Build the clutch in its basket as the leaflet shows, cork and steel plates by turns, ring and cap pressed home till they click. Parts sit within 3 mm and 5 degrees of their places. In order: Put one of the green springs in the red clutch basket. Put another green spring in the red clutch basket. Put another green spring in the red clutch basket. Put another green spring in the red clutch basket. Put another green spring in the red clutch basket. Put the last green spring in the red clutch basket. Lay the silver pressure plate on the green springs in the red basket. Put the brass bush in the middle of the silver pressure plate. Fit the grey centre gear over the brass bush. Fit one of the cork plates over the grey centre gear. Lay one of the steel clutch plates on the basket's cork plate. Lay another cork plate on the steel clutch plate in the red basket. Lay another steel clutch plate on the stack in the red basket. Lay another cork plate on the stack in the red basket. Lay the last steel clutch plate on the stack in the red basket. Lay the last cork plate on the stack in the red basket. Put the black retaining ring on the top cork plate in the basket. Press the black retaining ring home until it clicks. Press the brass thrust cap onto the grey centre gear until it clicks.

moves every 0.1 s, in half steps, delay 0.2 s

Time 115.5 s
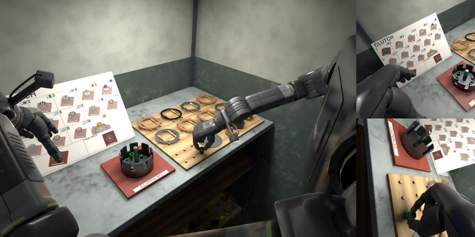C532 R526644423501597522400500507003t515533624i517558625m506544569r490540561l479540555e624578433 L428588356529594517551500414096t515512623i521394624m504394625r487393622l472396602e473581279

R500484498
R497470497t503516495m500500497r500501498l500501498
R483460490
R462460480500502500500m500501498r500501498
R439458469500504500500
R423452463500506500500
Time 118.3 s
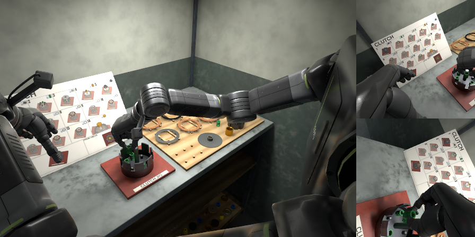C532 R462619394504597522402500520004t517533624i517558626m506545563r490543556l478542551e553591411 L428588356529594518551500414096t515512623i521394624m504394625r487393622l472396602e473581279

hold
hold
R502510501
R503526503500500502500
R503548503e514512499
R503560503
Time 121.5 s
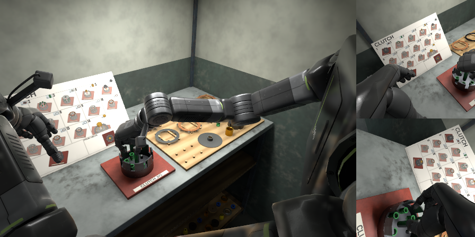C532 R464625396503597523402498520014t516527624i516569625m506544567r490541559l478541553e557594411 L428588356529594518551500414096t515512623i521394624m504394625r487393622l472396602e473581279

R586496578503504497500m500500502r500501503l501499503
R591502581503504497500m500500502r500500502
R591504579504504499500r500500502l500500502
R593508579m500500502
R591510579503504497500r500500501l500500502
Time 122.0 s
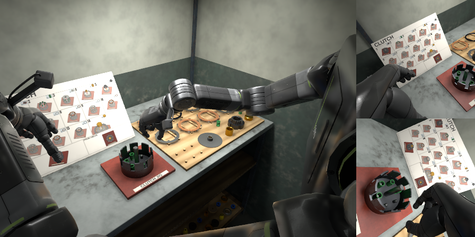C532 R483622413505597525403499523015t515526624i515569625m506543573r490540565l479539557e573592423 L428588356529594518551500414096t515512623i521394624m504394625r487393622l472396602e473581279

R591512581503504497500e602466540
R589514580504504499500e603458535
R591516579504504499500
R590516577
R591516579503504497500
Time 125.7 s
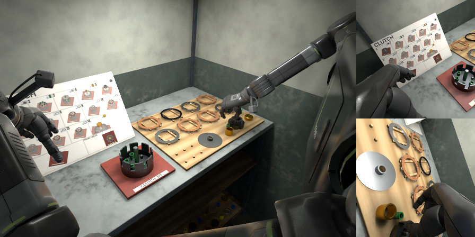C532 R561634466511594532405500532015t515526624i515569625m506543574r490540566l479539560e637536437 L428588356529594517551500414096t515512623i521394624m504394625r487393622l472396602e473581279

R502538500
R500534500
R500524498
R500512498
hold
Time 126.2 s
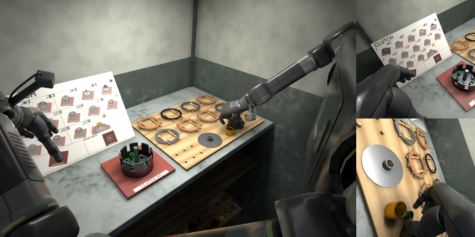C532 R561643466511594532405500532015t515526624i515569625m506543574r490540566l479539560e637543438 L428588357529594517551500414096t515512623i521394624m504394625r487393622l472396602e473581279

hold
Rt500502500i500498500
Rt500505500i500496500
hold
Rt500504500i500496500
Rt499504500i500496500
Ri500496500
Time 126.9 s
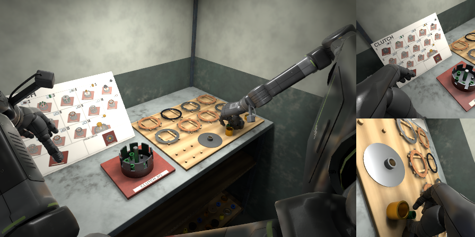C532 R561644466511594532405500532010t515529624i515566625m506543574r490540566l479539560e637545438 L428588356529594517551500414096t515512623i521394624m504394625r487393622l472396602e473581279

Rt499504500i500496500
Rt500504500i500495500
Rt500501500i500499500
Rt501507498i501493498m500500499r500500499l500500499
Rt502513495i502487495m500500497r500500497l501500497
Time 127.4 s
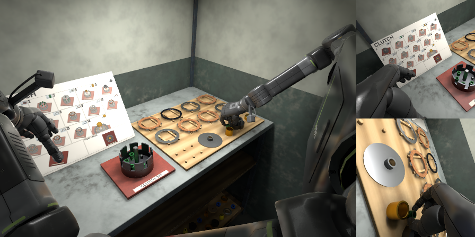C532 R561644466511594532405500532004t515533625i515562626m506543574r490540566l479539560e637545438 L428588356529594517551500414096t515512623i521394624m504394625r487393622l472396602e473581279

Rt502517494i503484494
Rm500500497r500500497l501501497
Rt502517494i503484494m500500497r500500497l501501497
Rm500500497
Rm500500497r500500497l500500498
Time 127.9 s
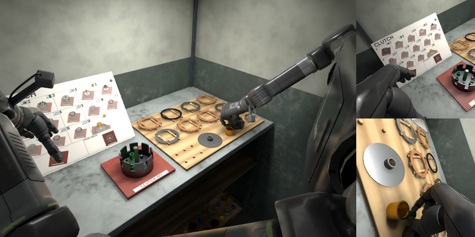C532 R561644466511594532405500532002t515534624i516560625m507543571r490540563l479539557e637545438 L428588356529594517551500414096t515512623i521394624m504394625r487393622l472396602e473581279

Rm500500497r500501497l500500498
hold
R500488498m500500497r500501497l500501498
R500474498
R492456494
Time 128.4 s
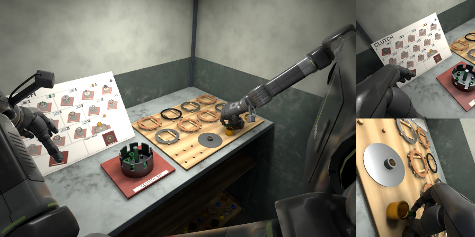C532 R561644466511594532405500532002t515535624i516560625m507544566r490541558l479540553e637545438 L428588356529594517551500414096t515512623i521394624m504394625r487393622l472396602e473581279

R480440484m500501498r499501499l500501499
R456440471
R432456456
R413472445500500500500
R406476442
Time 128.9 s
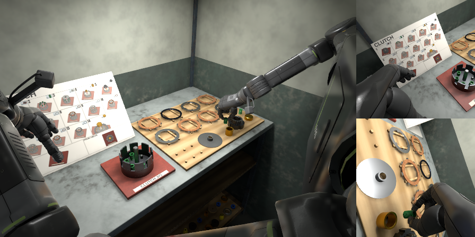C532 R555633462511594532405500532003t515535624i516560625m507544563r490542556l478541551e637540438 L428588356529594517551500414096t515512623i521394624m504394625r487393622l472396602e473581279

R404476441e453610501
R404476441
R404476441
R404476441
R404476441
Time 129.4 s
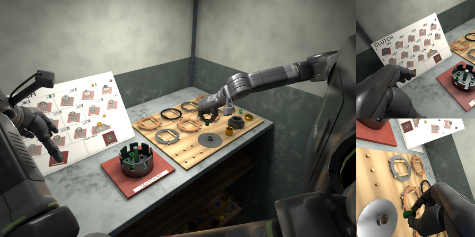C532 R531627448511594532405500532003t515535624i516560625m507545563r490542556l478541551e628564438 L428588357529594517551500414096t515512623i521394624m504394625r487393622l472396602e473581279

R406476442
R406478440
R406480440
R405482438
R406484440e390522468
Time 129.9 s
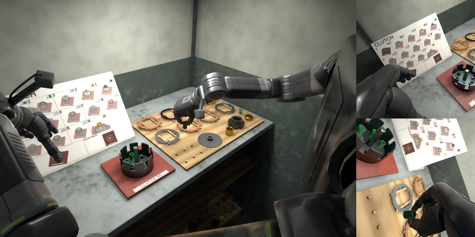C532 R507622434511594532405500532003t515535624i516560625m507545563r490542556l478541551e603584434 L428588357529594517551500414096t515512623i521394624m504394625r487393622l472396602e473581279

R406488442e391514464
R404490441e393508457
R406494442e401506454
R413496446e411500453
R430498455e429498459
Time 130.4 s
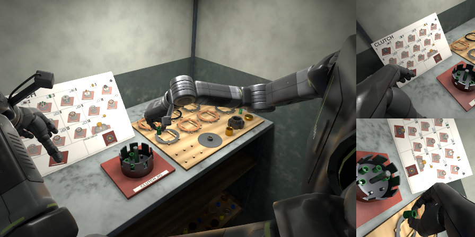C532 R482619419511594533405500532003t515535624i516560625m507545563r490542556l478541551e574590425 L428588356529594517551500414096t515512623i521394624m504394625r487393622l472396602e473581279

R449496465
R471498480t503516494r500501499
hold
R500498500
hold
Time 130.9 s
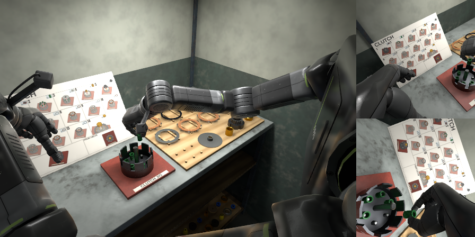C532 R468619411511594533405500532003t515535624i516560625m507545563r490542556l478541551e558590416 L428588356529594518551500414096t515512623i521394624m504394625r487393622l472396602e473581279

hold
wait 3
R504498501
hold
hold
hold
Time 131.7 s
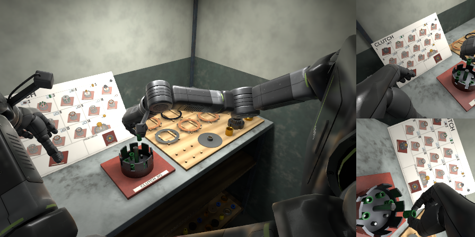C532 R468619411511594533405500532003t516535624i516560625m507545563r490543556l478541551e558590416 L428588356529594518551500414096t515512623i521394624m504394625r487393622l472396602e473581279

R504514499503500503500
R506534499504500507500
R508562498504500507500
R506574501
R504570501
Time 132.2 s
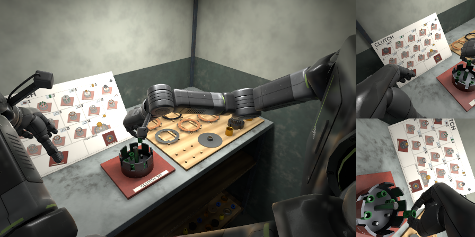C532 R468623411509594534405497532003t516535624i516560625m507545563r490543556l478541551e560592416 L428588356529594518551500414096t515512623i521394624m504394625r487393622l472396602e473581279

R502550500
R501536498500500502500
R501528498
R502516500
hold
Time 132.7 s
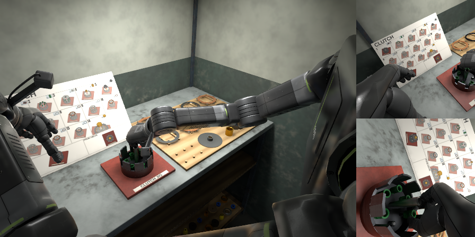C532 R469638411507593535406495532003t516535624i516560625m507545563r490543556l478541551e563597413 L428588356529594518551500414096t515512623i521394624m504394625r487393622l472396602e473581279

R502498500
hold
R502498500
Rt501508498i501492498
Rt499500500i500499500
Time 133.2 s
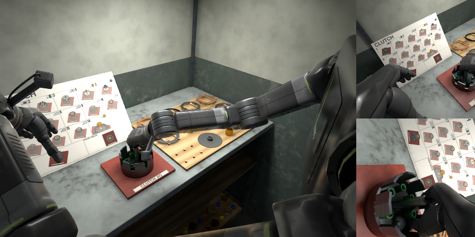C532 R469640411507593535406495532003t516535624i516560625m507545563r490543556l478541551e564598412 L428588356529594518551500414096t515512623i521394624m504394625r487393622l472396602e473581279

Rt500499500i500501500
Rt500498500i500501500
Rt500498500i500502500
Rt500498500i500502500
hold
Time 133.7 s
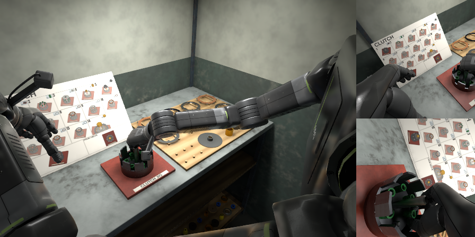C532 R469640411507593535406495532006t516533624i516562626m507545563r490543556l478541551e564598412 L428588356529594518551500414096t515512623i521394624m504394625r487393622l472396602e473581279

Rt500498500m500500502r500499502l500499501
Rt500498500i499501500m500500506r500499504l500499503
Rr501497505l501497504
R502490500m500500504r500499506l501499506
R502474500t500499500m500500502l500500504e494488510
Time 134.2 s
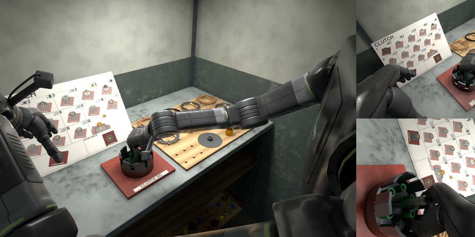C532 R469640411507593535406495532009t515530624i516564626m507544565r490542558l478541552e564598412 L428588356529594518551500414096t515512623i521394624m504394625r487393622l472396602e473581279

R502452500m499500502r500500504l500500503
R502434500r500500502l500500502
R508426506m500500502r500500502
R521426518500504500500m500500502l501500501
R543444535500506498500t500497501i500503500m500500502r500500501
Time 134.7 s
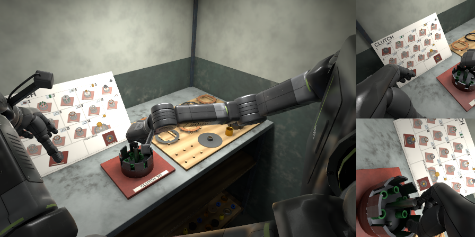C532 R469632411507593535405495532011t515529624i515565626m506544570r490540564l478539558e563595414 L428588356529594518551500414096t515512623i521394624m504394625r487393622l472396602e473581279

R568470552500508498500m500500502
R585492566500510498500t500497500m500500502e575492546
R591500573500512498500e583490546
R592502575500512498500e588486543
R591504573500512498500e589484539
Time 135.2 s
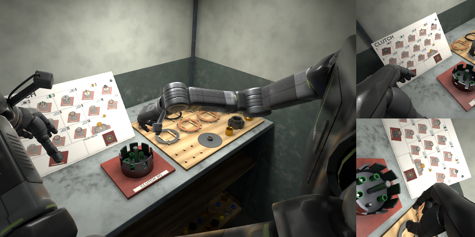C532 R481621420509593534407495537015t515526625i515568626m506544573r490540566l479539559e572592423 L428588356529594518551500414096t515512623i521394624m504394625r487393622l472396602e473581279

R591504573500512498500e592478534
R594508574501514498500e593474529
R592508575502514500500e592466525
R591510573500512498500
R591510571500512498500
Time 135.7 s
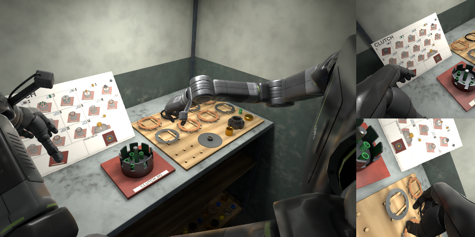C532 R504623439514593533412496547016t515525624i515568626m506544574r490540566l479539559e595587432 L428588356529594518551500414096t515512623i521394624m504394625r487393622l472396602e473581279

R591510571500512498500
R591510573500512500500
R591510573500512500500
R591510571500512498500
R589508572500512498500
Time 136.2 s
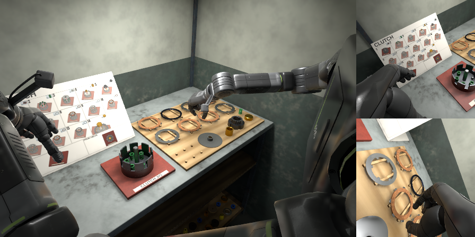C532 R525626456518593531417497555016t515525624i515568626m506544574r490540566l479539559e618575437 L428588356529594517551500414096t515512623i521394624m504394625r487393622l472396602e473581279

R589508572500512498500
R591510571501512498500
R591508571502512500500
R591508571500512500500
R591508571500512498500
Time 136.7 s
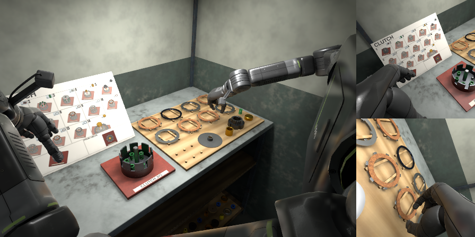C532 R550629477522593529423498564016t515525624i515568626m506544574r490540566l479539559e633557438 L428588357529594517551500414096t515512623i521394624m504394625r487393622l472396602e473581279

R591510573500512498500
R588510570500512498500
R585508566500512500500
R571506555502510500500
R550504539502506500500
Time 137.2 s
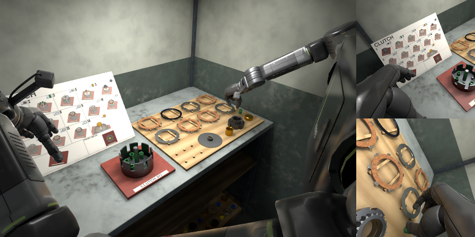C532 R573632495526593526430499572016t515525624i515568626m506544574r490540566l479539559e636541438 L428588356529594517551500414096t515512623i521394624m504394625r487393622l472396602e473581279

R530502522
R514498509
hold
hold
hold
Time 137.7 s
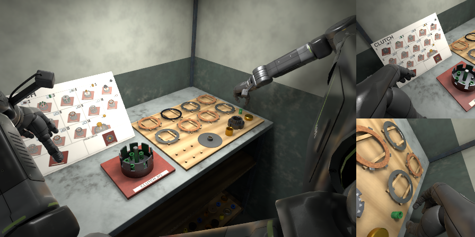C532 R585634504527593525434499575016t515525624i515568626m506544574r490540566l479539559e637538438 L428588356529594517551500414096t515512623i521394624m504394625r487393622l472396602e473581279

hold
hold
R497496497
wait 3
R499510496
R499522496500502498500
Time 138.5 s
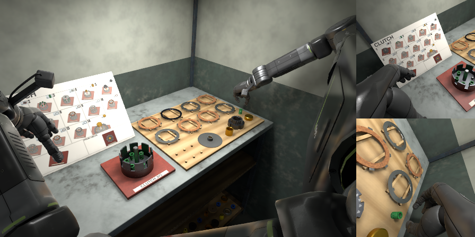C532 R585634504527593525434499575016t515525624i515568626m506544574r490540566l479539559e637538438 L428588356529594517551500414096t515512623i521394624m504394625r487393622l472396602e473581279

R499534496
R499536496
R501534496
R501524498
R500514498
